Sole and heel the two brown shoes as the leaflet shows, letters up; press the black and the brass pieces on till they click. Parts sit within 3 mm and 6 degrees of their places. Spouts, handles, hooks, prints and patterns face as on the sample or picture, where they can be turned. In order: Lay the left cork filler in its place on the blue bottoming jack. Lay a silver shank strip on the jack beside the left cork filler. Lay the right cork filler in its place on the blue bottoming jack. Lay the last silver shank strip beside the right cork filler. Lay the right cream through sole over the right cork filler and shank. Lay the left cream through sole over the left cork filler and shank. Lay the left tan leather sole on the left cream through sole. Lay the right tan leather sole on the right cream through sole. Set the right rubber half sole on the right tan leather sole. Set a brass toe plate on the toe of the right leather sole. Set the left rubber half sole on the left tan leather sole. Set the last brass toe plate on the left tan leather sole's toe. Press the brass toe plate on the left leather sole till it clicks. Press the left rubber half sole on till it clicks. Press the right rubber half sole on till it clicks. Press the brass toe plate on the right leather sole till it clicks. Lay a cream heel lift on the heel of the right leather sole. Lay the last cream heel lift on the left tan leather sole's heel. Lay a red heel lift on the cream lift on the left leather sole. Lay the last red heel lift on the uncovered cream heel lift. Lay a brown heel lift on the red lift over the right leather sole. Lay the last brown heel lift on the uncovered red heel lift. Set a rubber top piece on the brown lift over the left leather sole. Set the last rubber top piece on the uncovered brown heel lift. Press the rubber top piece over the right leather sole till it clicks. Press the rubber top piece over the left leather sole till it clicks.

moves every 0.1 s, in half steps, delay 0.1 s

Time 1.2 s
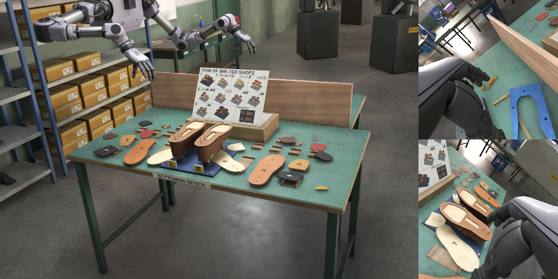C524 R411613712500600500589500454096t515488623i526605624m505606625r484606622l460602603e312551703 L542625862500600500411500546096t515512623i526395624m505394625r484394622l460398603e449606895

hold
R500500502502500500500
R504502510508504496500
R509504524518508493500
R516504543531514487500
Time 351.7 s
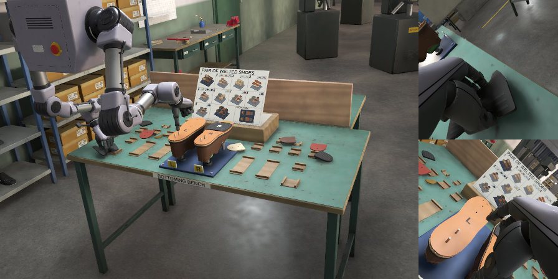C524 R457653659507599514527485595071t516488623i526605625m505544574r489540566l473538559e412610556 L348707712501600499426501568009t515470623i522437624m505455564r489460559l473462554e312626662

Lm500500499r500499498l500499498
L498502498
L498502498
Lt501471489r500499499l500499499
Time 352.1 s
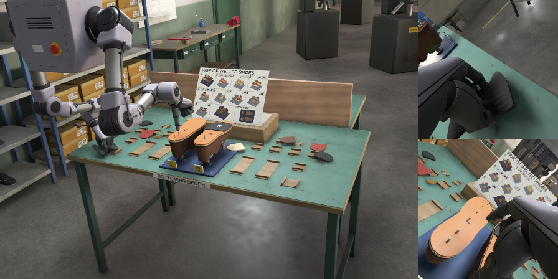C524 R457653659507599514527485595071t516488623i526605625m505544574r489540566l473538559e412610556 L348707712501600499426502567008t515469624i522437625m505455563r488458557l472461551e312625662

hold
hold
L498498498t500473489i497528487
L498496498t500475490i498526489
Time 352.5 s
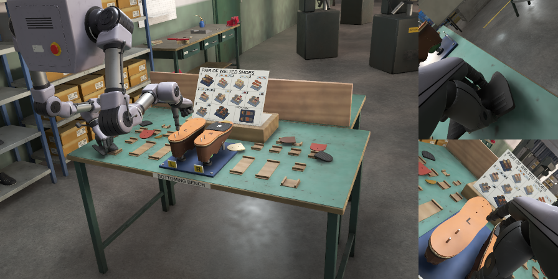C524 R457653659507599514527485595071t516488623i526605625m505544574r489540566l473538559e412610556 L348707712501600498426502567008t515468624i522437625m505455563r488457556l472460551e311625662

L498490500t500476491i498525490
L500482498t499477491i498524490
L500474498t499478492i498524490
L498468504t501487495i498522490
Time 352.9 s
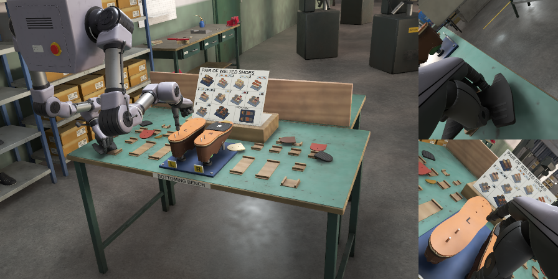C524 R457653658507599514527485595071t516488623i526605625m505544574r489540566l473538559e412610556 L348704711501600498426502567000t512459621i521445623m505454562r488457556l472460551e311626661

L500470504i499515493
L500472500
L500476500
L500480500
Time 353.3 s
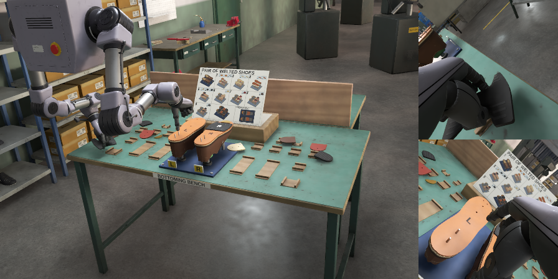C524 R457653659507599514527485595071t516488623i526605625m505544574r489540566l473538559e412610556 L348698711501600499427501568000t511459621i521446623m505454562r488457556l472460551e309626659

L500490500
hold
hold
Lt502489496
hold
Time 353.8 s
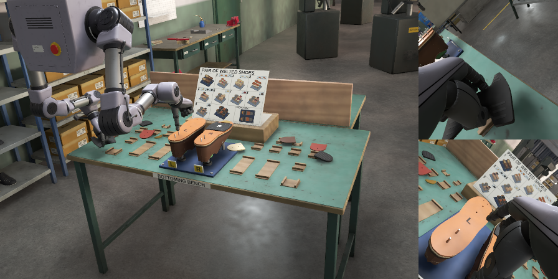C524 R457653659507599514527485595071t516488623i526605625m505544574r489540566l473538559e412610556 L348697711501600499427501568000t511459621i521446623m505454562r488457556l472460551e309626659

L500486500
L500468500500498500500
L496458506500486500500
L487458513500470500500
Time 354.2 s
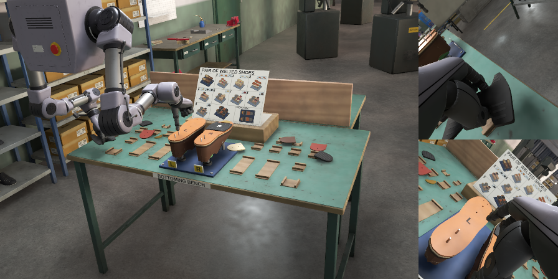C524 R457653659507599514527485595071t516488623i526605625m505544574r489540566l473538559e412610556 L348692712501600499425501567000t512459621i521446623m505454562r488457556l472460551e308626658

L479462521500456500500
L475468525500446498500
L477474525500442498500t501490497
L475474527500440500500
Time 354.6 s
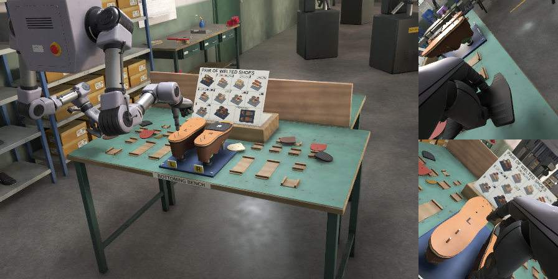C524 R457653659507599514527485595071t516488623i526605625m505544574r489540566l473538559e412610556 L343684716501600499407502537000t511459621i521446623m505454562r488457556l472460551e296624655

L475474527500440500500
L475474527500440500500
L475476527500440500500
L477476527502440500500
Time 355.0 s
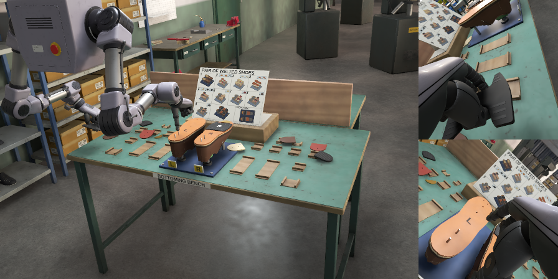C524 R457653659507599514527485595071t516488623i526605625m505544574r489540566l473538559e412610556 L338679722501600499400501493000t511460622i521446623m505454562r488457556l472460551e283620651

L475474527502438500500
L475474525500440500500t502487495
L475474525500440500500
L475474527502440500500
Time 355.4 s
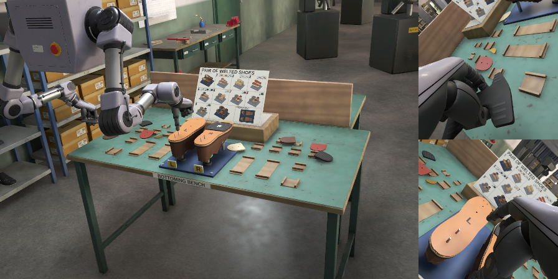C524 R457653659507599514527485595071t516488623i526605625m505544574r489540566l473538559e412610556 L333673728501600500414501450000t511460621i521446623m505454562r488457556l472460551e277618645

L477476527502440500500
L477476527500438500500
L475476527500440502500
L473476527500438502500
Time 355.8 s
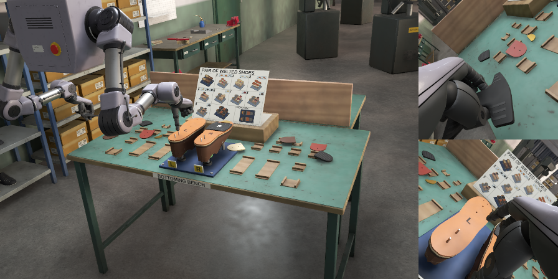C524 R457653659507599514527485595071t516488623i526605625m505544574r489540566l473538559e412610556 L327667734502600501444502417000t511459621i521446623m505454562r488457556l472460551e279618640

L475474527500438502500
L477476527500442502500
L479478525500446502500
L479480521500452502500
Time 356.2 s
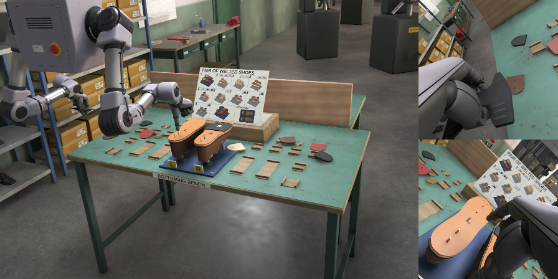C524 R457653659507599514527485595071t516488623i526605625m505544574r489540566l473538559e412610556 L321661740502600501489502401000t511459621i521446623m505454562r488457556l472460551e288621640

L483484515500462502500
L487490511500470502500
L494494508500484502500
L500498504500494502500t501488496i499515493
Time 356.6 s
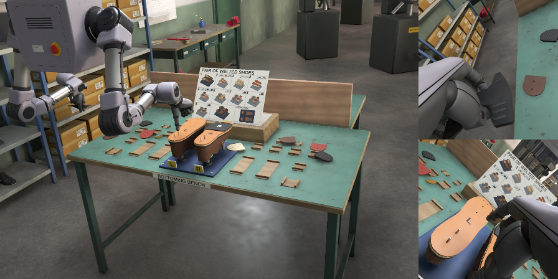C524 R457653659507599514527485595071t516488623i526605625m505544574r489540566l473538559e412610556 L319659743501600502511502401000t511459621i521446623m505454562r488457556l472460551e292622642

hold
hold
hold
B501497498
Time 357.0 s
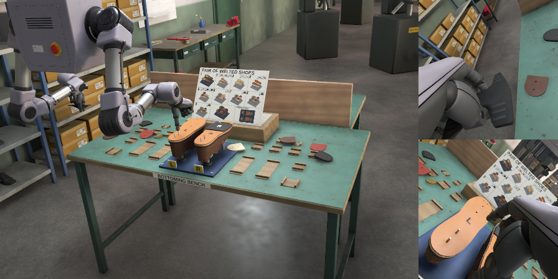C524 R457653659507599514527485595071t516488623i526605625m505544574r489540566l473538559e412610556 L319659743500600502512502401000t510460622i521446623m505454562r488457556l472460551e293623642

B503489491
B505479482
B507469473
B509460466
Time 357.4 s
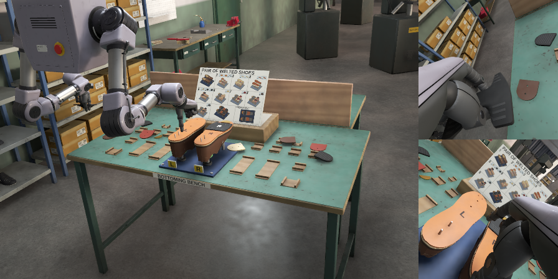C524 R466653652508599513531485594071t516488623i526605625m505544574r489540566l473538559e417610552 L332659743500600502507502400000t510460622i521446623m505454562r488457556l472460551e302623644

B511451459
B513444453
B514439449
B514436446
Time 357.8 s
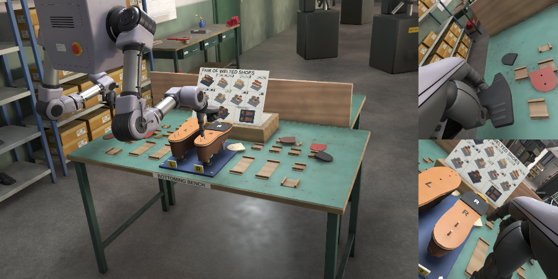C524 R489653634509599513542485589071t516488623i526605625m505544574r489540566l473538559e427610542 L367659740500600502495502400000t510460622i521446623m505454562r488457556l472460551e321623645

B514433443
B514434443
B514436445
B513439448
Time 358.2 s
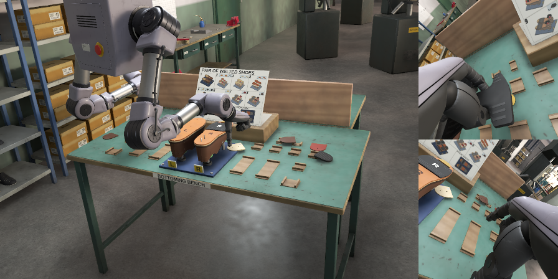C524 R517653604511599511557485581071t516488623i526605625m505544574r489540566l473538559e440610524 L415659729500600502479502402000t510460622i521446623m505454562r488457556l472460551e354623643

B512445453
B511451458
B509459464
B507468472
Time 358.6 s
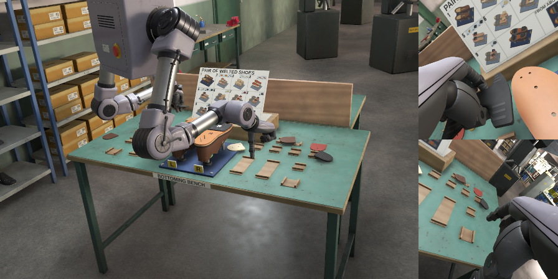C524 R538652573513599509568485572071t516488623i526605625m505544574r489540566l473538559e451610503 L456659712501600501464502407000t510460622i521446623m505454562r488457556l472460551e386623635

B505478481
B503489491
hold
hold
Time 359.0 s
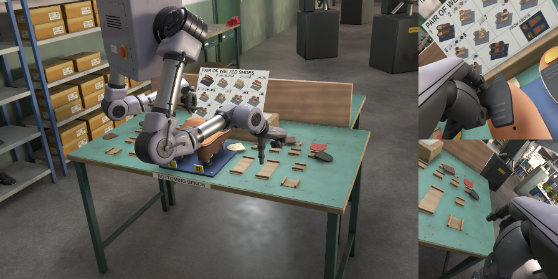C524 R542653565513599509571485569071t516488623i526605625m505544574r489540566l473538559e452610499 L465659707501600501461502408000t510460622i521446623m505454562r488457556l472460551e392623633

hold
hold
L500500500
hold
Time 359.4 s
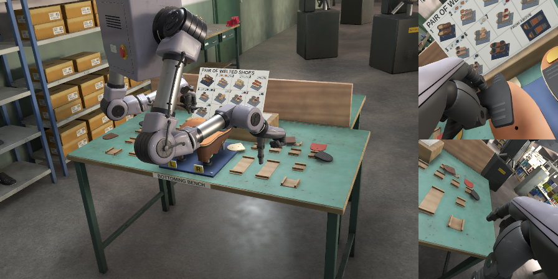C524 R542653566513599508570485569071t516488623i526605625m505544574r489540566l473538559e452610499 L464659708501600501461502408000t510460622i521446623m505454562r488457556l472460551e392623633

hold
hold
L508516492500502500500
L515532487
L513540487500502500500
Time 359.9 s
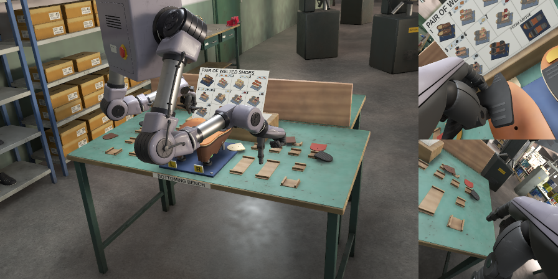C524 R542653566513599508570485569071t516488623i526605625m505544574r489540566l473538559e452610499 L465661707501600501460501408000t510460622i521446623m505454562r488457556l472460551e394623630

L504538494500502500500
L500526500
L500510500
hold
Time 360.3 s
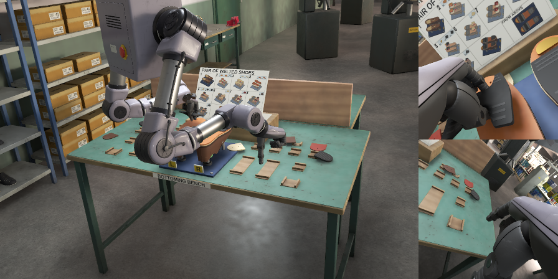C524 R542653566513599508570485569071t516488623i526605625m505544574r489540566l473538559e452610499 L466668705501600501459501409000t510460622i521446623m505454562r488457556l472460551e395623629

hold
hold
L500508500
L498518502
L498518502
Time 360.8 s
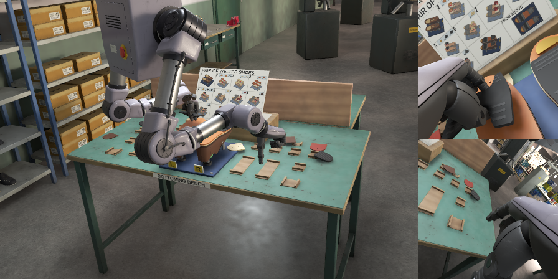C524 R542653566513599508570485569071t516488623i526605625m505544574r489540566l473538559e452610499 L466668705501600501459501409000t510460622i521446623m505454562r488457556l472460551e395623629

L500514502t502491497i499511495
Lt501497499i500504498
Lt500501500i500499500
hold
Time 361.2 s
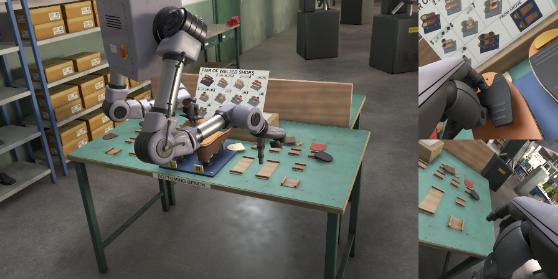C524 R542653566513599508570485569071t516488623i526605625m505544574r489540566l473538559e452610499 L466671706501600501459501409000t510460622i521446623m505454562r488457556l472460551e395623629

hold
Lt500499499i500501499
Lt500500499i500500499m500499500
Li500501499
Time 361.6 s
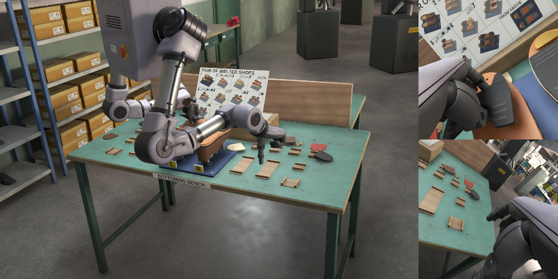C524 R542653566513599508570485569071t516488623i526605625m505544574r489540566l473538559e452610499 L466671706501600501459501409001t510464622i521442624m505455562r488457556l472460551e395623629

hold
Lt502502500i500499499m500501503r500501502l500501502
Lt505504501i501497500m500501505r500501505l501502505
Lt506505501i500495500m500502507r500501506l501502506
